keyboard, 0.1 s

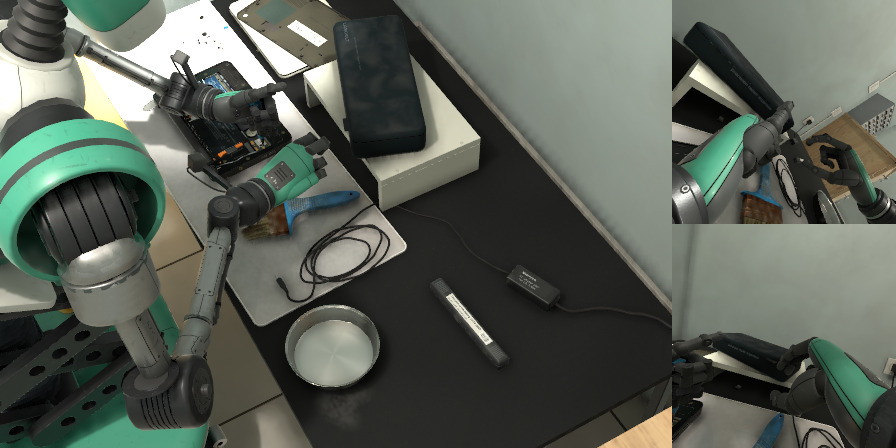R -126 1266 1110, 27 67 69, 73 -61 30, 32, tips 15 23 125, 24 70 125, 6 70 125, -10 40 66, -21 39 59. L -189 1282 1186, 46 -3 -89, -89 2 -46, 0, tips 67 -94 80, 23 -42 60, 6 -41 60, -12 -35 47, -29 -43 56. Camera 1412, -5 79 61, 100 6 0

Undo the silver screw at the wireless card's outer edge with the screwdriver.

R> x1 L> d4 w2 q4
